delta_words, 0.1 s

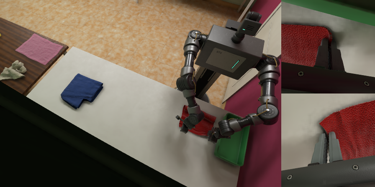R 361 1253 326, 4 100 8, 45 -9 89, 6. L 561 1254 255, 4 100 8, -44 9 -89, 3. Base. Camera 1272, 1 89 45, 100 -1 0

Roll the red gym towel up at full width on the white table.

R up 8 away 2 open 1 L right 1 up 9 away 2 tipaway 0 open 1 B500500500
